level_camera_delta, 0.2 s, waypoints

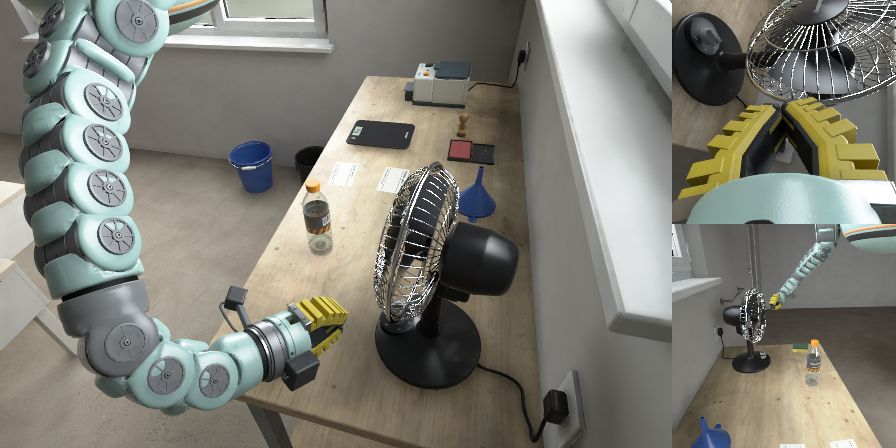R -37 457 308, 71 37 60, 29 -93 23, 0. Camera 731, -5 67 74, 100 7 0

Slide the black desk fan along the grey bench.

R500523500500500500500
